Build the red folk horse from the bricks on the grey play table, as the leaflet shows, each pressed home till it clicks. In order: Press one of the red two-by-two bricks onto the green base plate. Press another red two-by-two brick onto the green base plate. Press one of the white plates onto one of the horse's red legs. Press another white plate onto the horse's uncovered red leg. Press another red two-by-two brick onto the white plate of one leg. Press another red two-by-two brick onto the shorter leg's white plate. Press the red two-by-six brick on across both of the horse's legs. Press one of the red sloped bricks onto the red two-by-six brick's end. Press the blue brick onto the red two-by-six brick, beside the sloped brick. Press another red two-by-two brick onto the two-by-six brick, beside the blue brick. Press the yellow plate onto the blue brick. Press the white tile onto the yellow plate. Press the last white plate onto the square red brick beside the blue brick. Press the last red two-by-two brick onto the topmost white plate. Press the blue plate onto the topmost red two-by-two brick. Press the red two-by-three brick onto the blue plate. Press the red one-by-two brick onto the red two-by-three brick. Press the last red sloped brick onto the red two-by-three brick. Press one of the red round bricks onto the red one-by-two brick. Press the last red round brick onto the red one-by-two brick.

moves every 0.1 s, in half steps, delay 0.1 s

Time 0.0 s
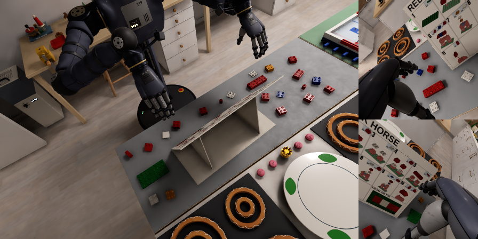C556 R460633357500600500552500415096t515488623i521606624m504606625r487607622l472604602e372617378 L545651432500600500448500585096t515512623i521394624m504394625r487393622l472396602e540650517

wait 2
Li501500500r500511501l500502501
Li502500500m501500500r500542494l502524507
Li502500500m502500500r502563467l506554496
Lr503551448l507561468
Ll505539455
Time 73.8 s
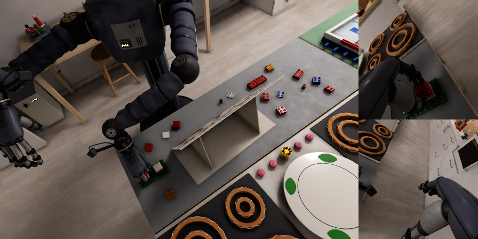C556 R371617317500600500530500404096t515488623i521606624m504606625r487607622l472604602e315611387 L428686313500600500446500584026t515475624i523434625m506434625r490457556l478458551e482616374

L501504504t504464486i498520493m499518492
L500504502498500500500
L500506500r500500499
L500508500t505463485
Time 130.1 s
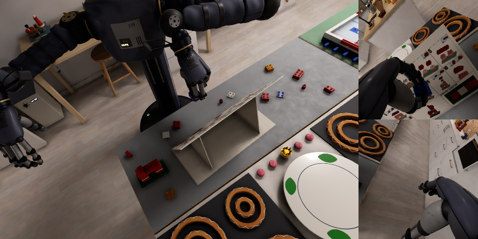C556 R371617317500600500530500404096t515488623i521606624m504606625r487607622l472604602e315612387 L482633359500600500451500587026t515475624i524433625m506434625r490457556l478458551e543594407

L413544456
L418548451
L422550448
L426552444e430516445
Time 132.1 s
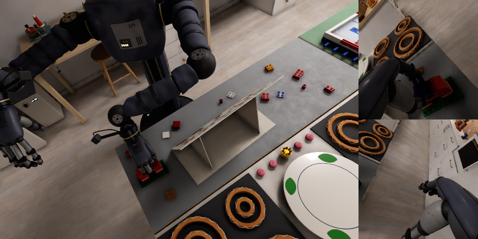C556 R371617317500600500530500404096t515488623i521606624m504606625r487607622l472604602e315612387 L435675318500600499452501588026t515475624i524433625m506434625r490457556l478458551e495614376

hold
hold
hold
L496502501502502498500t503471489i498514496m499516493
L494504499503502495500t504465486i498517495m499519492
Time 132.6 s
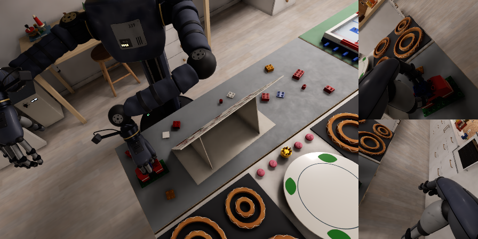C556 R371617317500600500530500404096t515488623i521606624m504606625r487607622l472604602e315612387 L435676318500600499452501588026t515474624i524433625m506434625r490457556l478458551e495614376

L494504499503500495500t504464485i498518494m499520491
hold
L498502500
L500504502
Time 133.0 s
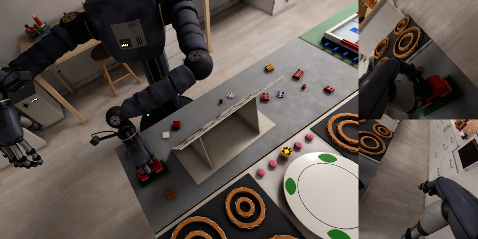C556 R371617317500600500530500404096t515488623i521606624m504606625r487607622l472604602e315612387 L434676318502600501452500588025t515474624i524433625m506434625r490457556l478458551e493614375

L500506502
L500508500
L500512500502500500500
L500518500
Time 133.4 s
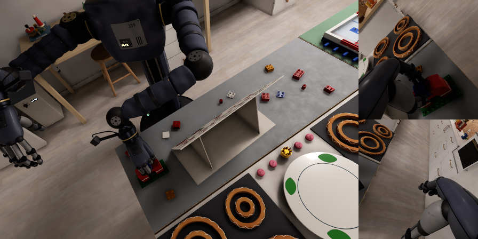C556 R371617317500600500530500404096t515488623i521606624m504606625r487607622l472604602e315612387 L434677318502600501452500588025t515474624i524433625m506434625r490457556l478458551e493615375

L500526500
L500530500502500502500
L500528500t504463485m499518493
L500526500
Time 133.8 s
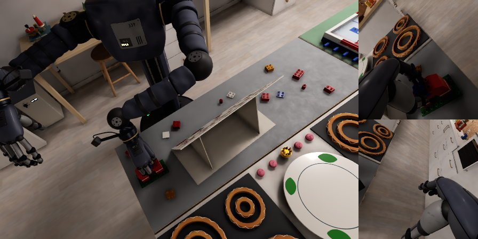C556 R371617318500600500530500404096t515488623i521606624m504606625r487607622l472604602e315612387 L434678318501600501452500588025t514474624i524434625m506434624r490457556l478458551e492616375

L500518500
L500510500502500498500
L500510500
hold
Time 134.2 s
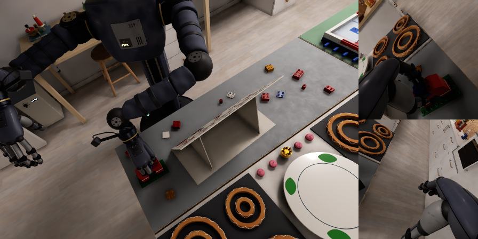C556 R371617317500600500530500404096t515488623i521606624m504606625r487607622l472604602e315612387 L434678318502600501452500588025t514474624i524434625m506434625r490457556l478458551e492616375

hold
L500506500t502481495i499509498m500510497
L500504500t500501500i500501500m500501500
L500502500t500502500i500499500m500499500
Lt500502500i500497500m500497500
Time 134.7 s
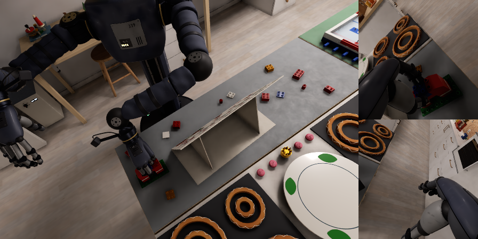C556 R371617317500600500530500404096t515488623i521606624m504606625r487607622l472604602e315612387 L434678318502600501452500588029t514477624i524433625m506433625r490457556l478458551e492615375

L500498502t500502500i500496500m500496500
L500492502t500507500i500492500m500492500r500501502l500501501
L500474500500504500500t500511500i500488500m500489500r500503503l501503503e504478499
L502454502500508500500t501508500i500492500r500502506l501502505
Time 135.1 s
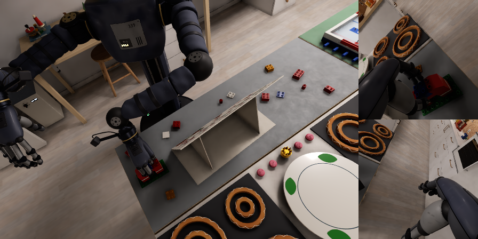C556 R371617317500600500530500404096t515488623i521606624m504606625r487607622l472604602e315611387 L434675318502600502453500588043t514483624i524424625m506425625r490459558l478460552e493614375

L514430510500514500500i500496500r500501504
L529412520500520500500r500500503l500500502
L547410532500526500500r500500502l500499503e578450523
L558418542500526502500i500499500r500500502e590452534
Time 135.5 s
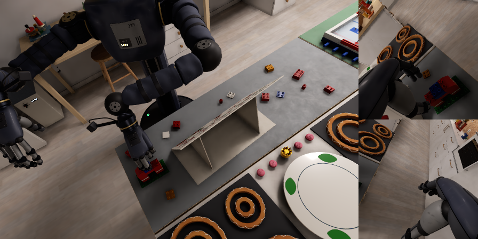C556 R371617317500600500530500404096t515488623i521606624m504606625r487607622l472604602e315611387 L440658322503600501466500594052t515487624i524420625m506420625r490460562l478461556e504604378

L565426549500526502500r500500502e593458544
L568432551500524500500r500500502l500500501
L572436553500524500500r500500502
L574440554502522500500r500500502
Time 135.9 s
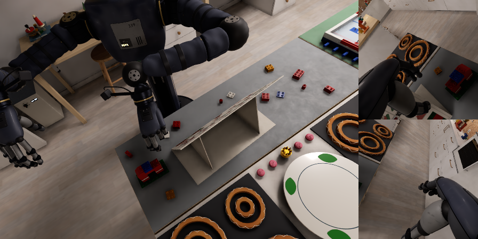C556 R371617317500600500530500404096t515488623i521606624m504606625r487607622l472604602e315611387 L455643333502600499485501599052t515487624i524420625m506420625r490460565l478460558e525597389

L579448558502520500500l501501501
L581456559502520500500
L583468561502520500500
L585478563500518500500e577506602
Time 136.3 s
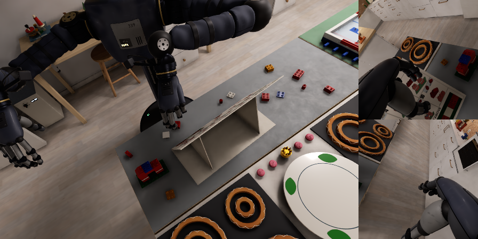C556 R371617317500600500530500404096t515488623i521606624m504606625r487607622l472604602e315611387 L472633346502600500500500600052t515487624i524420625m506420625r490460566l479461559e543596407

L586488565500516502500
L586496567502514502500
L588506567502512500500
L586514565502512500500
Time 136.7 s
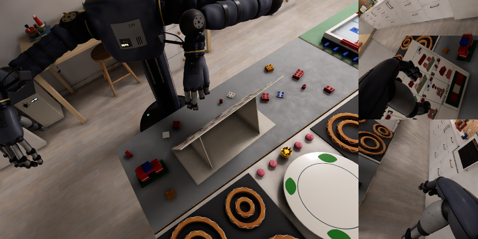C556 R371617317500600500530500404096t515488623i521606624m504606625r487607622l472604602e315612387 L494633362501600499512500599052t515487624i524420625m506420625r490460566l479461559e557601433

L586522565502510500500
L584526565500508500500
L584528565500508500500
L584530565502508500500
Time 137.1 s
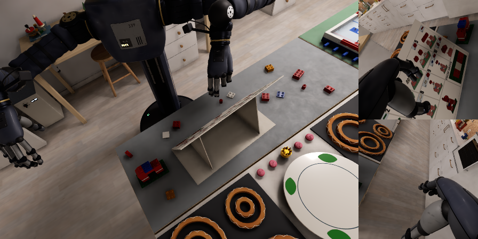C556 R371617317500600500530500404096t515488623i521606624m504606625r487607622l472604602e315612387 L512638377501600499519500598052t515487624i524420625m506420625r490460566l479461559e561609462

L584530565502506500500e481532622
L583530563500504500500e471532613
L583530563500504500500e464528606
L584532565e460524590
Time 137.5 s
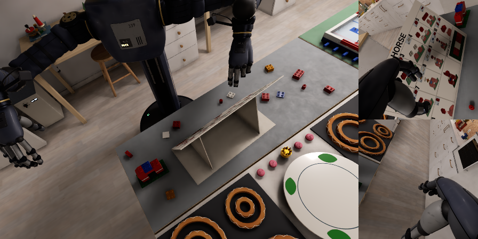C556 R371617317500600500530500404096t515488623i521606624m504606625r487607622l472604602e315611387 L528644389501600499522500598052t515487624i524420625m506420625r490460566l479461559e555615487

L584530565500502500500e458524578
L584530565e459520566
L583530563502502500500e462520558
L583534563e466518545
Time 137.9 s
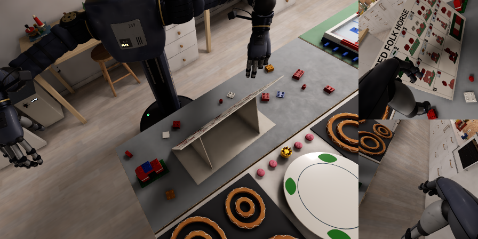C556 R371617317500600500530500404096t515488623i521606624m504606625r487607622l472604602e315611387 L549652405500600500523500597052t515487624i524420625m506420625r490460566l479461559e546620503

L585538559e471516536
L582546551e479516523
L573560534
L558572512
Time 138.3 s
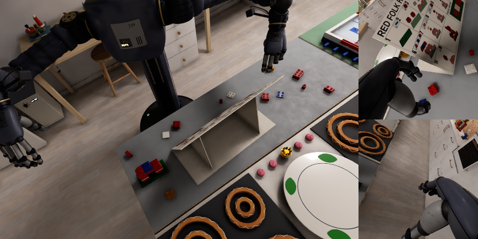C556 R371617317500600500530500404096t515488623i521606624m504606625r487607622l472604602e315612387 L564662414500600500523500597052t515487624i524420625m506420625r490460566l479461559e541624508

L527578476
L495578446e524508466
L479572436500498500500e526512458
L478564442
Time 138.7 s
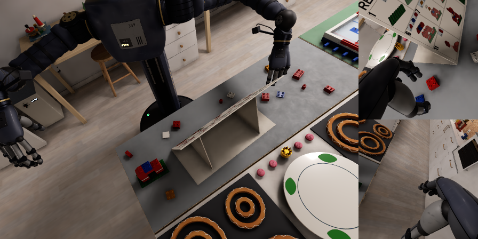C556 R371617317500600500530500404096t515488623i521606624m504606625r487607622l472604602e315611387 L566679406500600500523500597052t515487624i524420625m506420625r490460566l479461559e545626502

L485552464
L492538483
L495520495
hold
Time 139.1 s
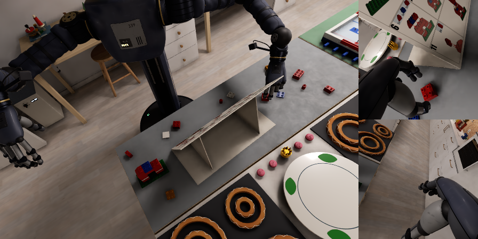C556 R371617317500600500530500404096t515488623i521606624m504606625r487607622l472604602e315612387 L564687400500600500523500597052t515487624i524420625m506420625r490460566l479461559e548626497

hold
hold
hold
L502514502t500496500i500504500m500504500
L502528502t500495500i500505500m500505500
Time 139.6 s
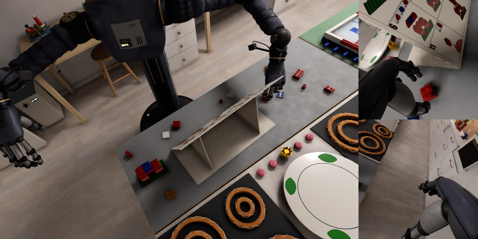C556 R371617317500600500530500404096t515488623i521606624m504606625r487607622l472604602e315612387 L564688400500600500523500597051t515487624i524420625m506421625r490460566l479461559e548626497

L500534500t500495500m500505500
L500530500t500496500i500504500m500505500
L500520500t500496500i500504500m500505500
L500510500t500496500i500504500m500505500
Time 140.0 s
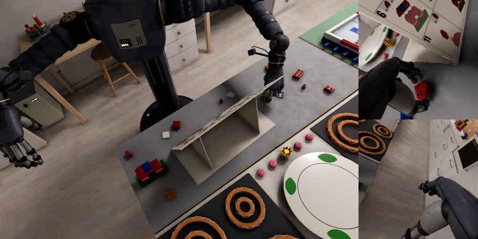C556 R371617317500600500530500404096t515488623i521606624m504606625r487607622l472604602e315612387 L564695400500600500522500597039t515481624i524426625m506428625r490460566l479461559e549627496

L500504500t500496500i500504500m500505500
Lt500496500i500504500m500505500
Lt500496500i500504500m500505500
Lt499495500i500504500m500505500
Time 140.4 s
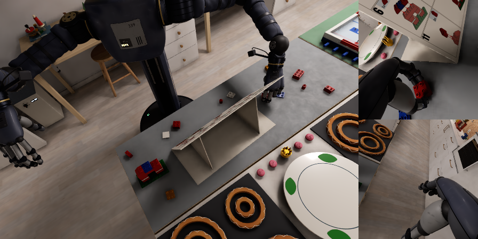C556 R371617317500600500530500404096t515488623i521606624m504606625r487607622l472604602e315612387 L564695400500600500523500597030t516477625i524431625m506433626r490460566l479461559e549627496

Lt499500500i500504501m501500500
Lt500498499i500499500m500501499
Lt501490498i499502499m500505498r500500499
Lt502482496i499505498m499509497r500500497l500500498
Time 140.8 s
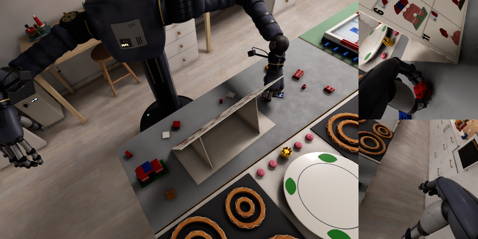C556 R371617317500600500530500404096t515488623i521606624m504606625r487607622l472604602e315612387 L564695400500600500523500597028t515476624i524432625m506433625r490460566l479461559e549627496

Lt502478494i499509497m500511496l501500497
Lr500500497
Li499510498m500511496r500500497l501499497
Lr500500497
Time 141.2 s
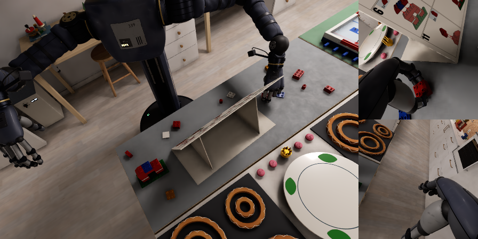C556 R371617317500600500530500404096t515488623i521606624m504606625r487607622l472604602e315612387 L564695400500600500523500597026t516475624i524433625m507434625r490460562l479461556e549627496

L500494500r500500497l500500498
L500476500500496500500r500500497l500500498e495500509
L500452502500490500500e492496515
L500424500500480500500r500499498l500499498e491486521
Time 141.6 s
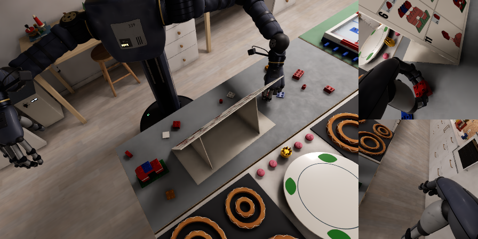C556 R371617317500600500530500404096t515488623i521606624m504606625r487607622l472604602e315611387 L564688401500600500517500599026t516475624i524433625m507434625r490460559l479460553e548627498

L498404500500470500500e489480526
L498394500500466500500e493478519
L500392500500466500500r499499499l500499499e496482513
L500392498500468500500e501486504
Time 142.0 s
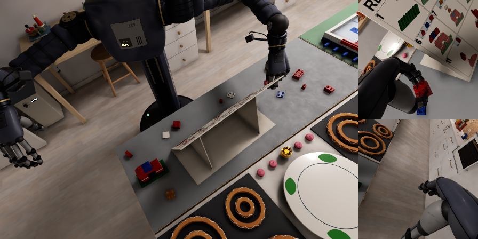C556 R371617317500600500530500404096t515488623i521606624m504606625r487607622l472604602e315612387 L564668401500600500495500600026t516475624i524433625m507434625r490459558l479459552e546622502

L495392497500470500500e505488495
L487394492500472502500r500499499e514482482
L478396487500474502500e520480471
L462404477502476500500e528480458
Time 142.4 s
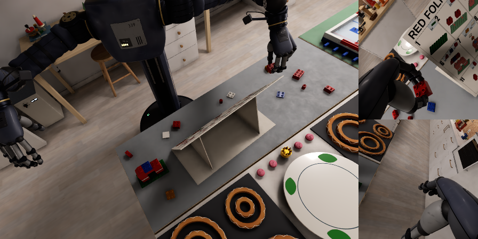C556 R371617317500600500530500404096t515488623i521606624m504606625r487607622l472604602e315611387 L561644399500600499474500596026t516475624i524433625m507434625r490458557l478458551e548619499

L447414467500480500500e533480445
L430432459500484502500e535476433
L419450453500486502500e535474420
L412468448500488500500
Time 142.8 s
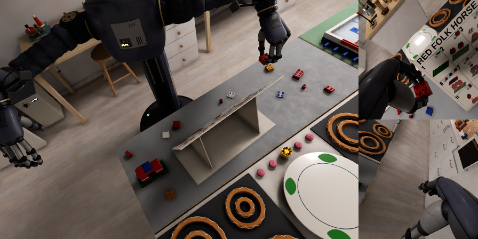C556 R371617317500600500530500404096t515488623i521606624m504606625r487607622l472604602e315612387 L544628389500600499460500592026t516475624i524433625m507434625r490458556l478458551e556614485

L408482446500490500500
L406494446
L406500446500496502500
L404504447
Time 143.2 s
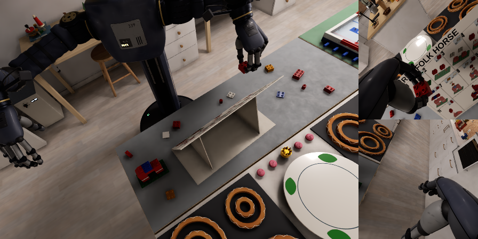C556 R371617317500600500530500404096t515488623i521606624m504606625r487607622l472604602e315612387 L526626379500600500456500590026t516475624i524433625m507434625r490458556l478458551e561608462

L404506449
L402508451500502500500e486474383
L401510453e475476380
L401512457500504500500e468482385
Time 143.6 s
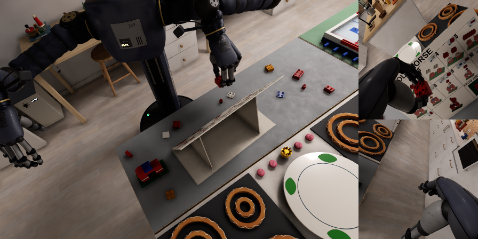C556 R371617317500600500530500404096t515488623i521606624m504606625r487607622l472604602e315612387 L505628368500600500457500590026t516475624i524433625m507434625r490458556l478458551e558603435

L400520461e458486389
L402524461500504502500
L405528459
L409534452498502500500
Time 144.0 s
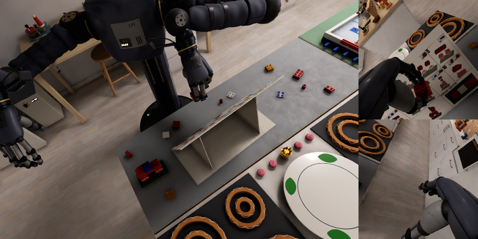C556 R371617317500600500530500404096t515488623i521606624m504606625r487607622l472604602e315611387 L483633359499600500459500591026t516475624i524433625m507434625r490458556l478458551e547601412

L414536445498502500500
L419538439e433506425
L422538434
L426538432
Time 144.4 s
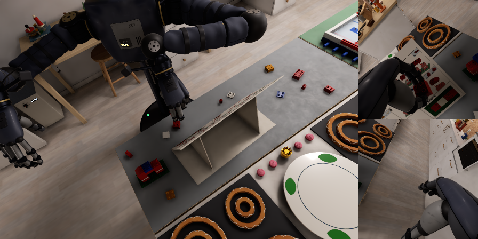C556 R371617317500600500530500404096t515488623i521606624m504606625r487607622l472604602e315612387 L465641346500600500460500592026t516475624i524433625m507434625r490458556l478458551e532602394

L430542431500498500500
L434548430500494500500
L438554432498494500500
L443564439498494500500e435524467
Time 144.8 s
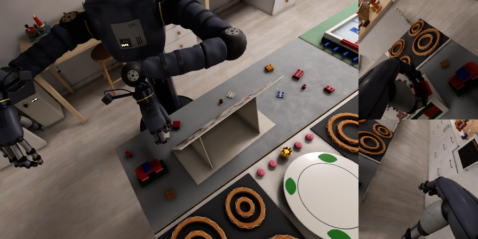C556 R371617317500600500530500404096t515488623i521606624m504606625r487607622l472604602e315611387 L448654329500600500456500590026t516475624i524433625m507434625r490458556l478458551e515608382

L452576448498494500500
L469582466498492500500
L485580482498492502500
L495562493
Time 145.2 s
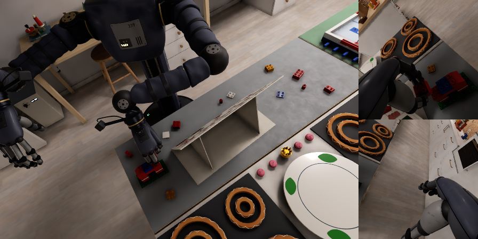C556 R371617317500600500530500404096t515488623i521606624m504606625r487607622l472604602e315612387 L442671322499600500452500588026t516475624i524433625m507434625r490458556l478458551e504616378

L500538498498498500500
L502518500
L500510502
hold
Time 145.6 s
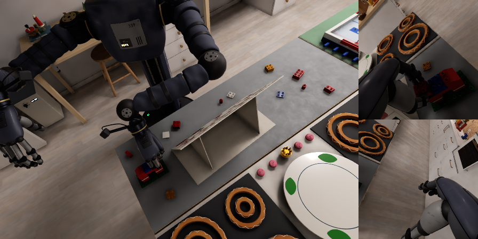C556 R371617317500600500530500404096t515488623i521606624m504606625r487607622l472604602e315612387 L442675322500600499451500587026t516475624i524433625m507434625r490458556l478458551e503619378

L502502500
hold
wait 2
L498502500500502500500t503471490i498514495m499516494r500499500
L496504501498504498500t503466487i497517494m498518493
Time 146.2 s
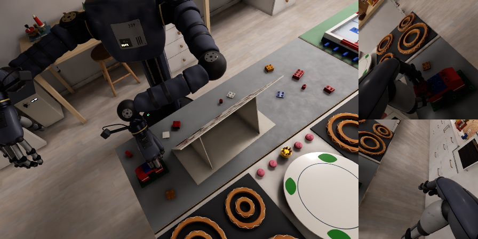C556 R371617317500600500530500404096t515488623i521606624m504606625r487607622l472604602e315612387 L442675322499600499452500588026t516475624i524433625m507434625r490458556l478458551e504619378

L496504501t503464486i497518494m498519492r500499499
L496504501
L498504500
L500504500
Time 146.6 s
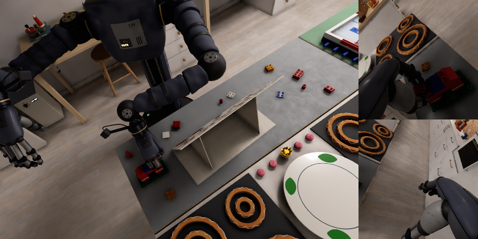C556 R371617317500600500530500404096t515488623i521606624m504606625r487607622l472604602e315612387 L441676322500600498453502588025t516475624i523434625m504435625r490457556l478458551e503620378

L500506500500502500500
L500508500
L500514502e500498500
L500520502502500500500
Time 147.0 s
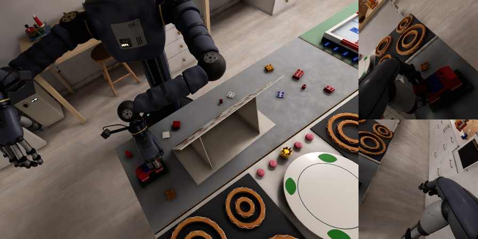C556 R371617317500600500530500404096t515488623i521606624m504606625r487607622l472604602e315611387 L441677322500600498454502589025t515475624i523434625m504435625r490457556l478458551e503620378

L502526500
L502528500504498501500
L502528502
hold
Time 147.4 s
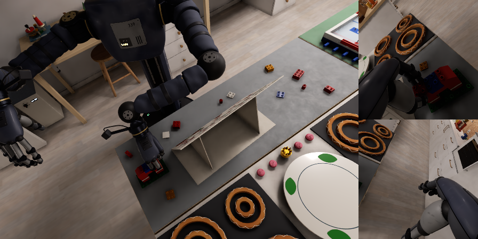C556 R371617318500600500530500404096t515488623i521606624m504606625r487607622l472604602e315611387 L441678322499600498453501588025t515475624i523434625m504435625r490457556l478458551e503620378

L500518502502500498500
L500510502
hold
hold
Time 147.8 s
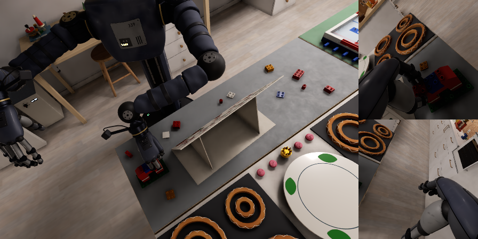C556 R371617317500600500530500404096t515488623i521606624m504606625r487607622l472604602e315612387 L441678322500600499453501588025t515475624i523434625m504435625r490457556l478458551e503620378

L502510502
hold
Lt503472490i499513496m501514494
L500506502500500500500t501490498i500504499m500505499
L500504502t500501500i500499500m500499500
L500502502t500502500i500498500m499498500
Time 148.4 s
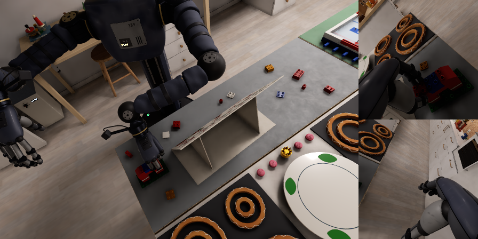C556 R371617317500600500530500404096t515488623i521606624m504606625r487607622l472604602e315611387 L441678322500600498453501588027t515475624i523433625m505434626r490457556l478458551e503620378

L500500502t500503500i500497500m499497500
Lt500504500i500496500m499496500
L500494500t500508500i500491500m501491500r500502504l500501502
L500482500t500506500i500493500r500501504l500502505
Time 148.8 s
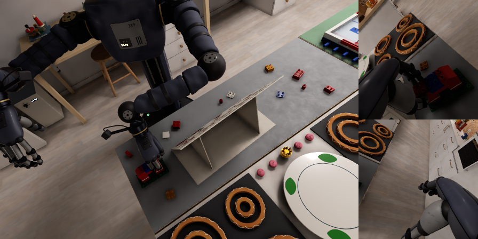C556 R371617317500600500530500404096t515488623i521606624m504606625r487607622l472604602e315611387 L441678322500600499453501588035t515479625i523429625m504430626r490457556l478459551e503620378

L500470500t500503500i500496500m502495500r500502507l500501504
L500462500
L500462500r500500503l500500502
L500474500r500500502
